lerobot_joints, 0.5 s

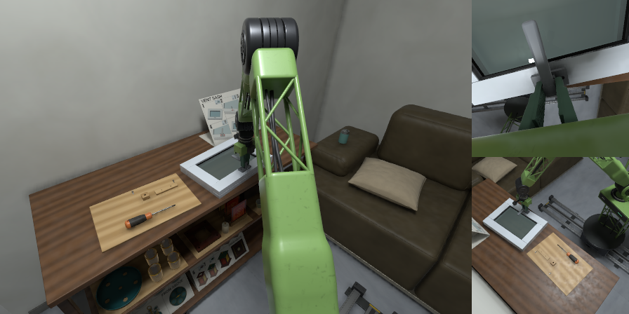R joints 19 43 99 0 37 -41, 836 -268 69, 0 0 -100, 37 -93 0, 19. Torso joints 598. Camera 21 158 738, 75 -35 -56, -42 -91 0
{"j1.pos": 19.1, "j2.pos": 43.2, "j3.pos": 99.5, "j4.pos": 0.3, "j5.pos": 37.4, "j6.pos": -41.0, "grip.pos": 19, "t1.pos": 597.6}

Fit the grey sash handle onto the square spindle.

{"j1.pos": 19.1, "j2.pos": 43.5, "j3.pos": 99.6, "j4.pos": 0.1, "j5.pos": 37.0, "j6.pos": -40.8, "grip.pos": 37, "t1.pos": 597.6}
